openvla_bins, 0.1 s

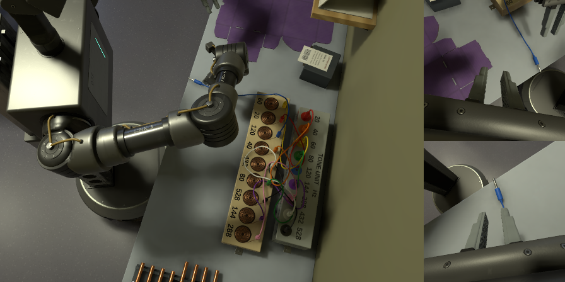R -12 -223 1190, -41 4 91, 57 -77 29, 23. L 3 -467 1170, 41 71 58, -83 55 -8, 23. Base. Camera 1138, 0 -36 -93

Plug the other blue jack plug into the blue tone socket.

123 124 137 127 126 124 52 128 128 128 128 128 128 52 128 128 128
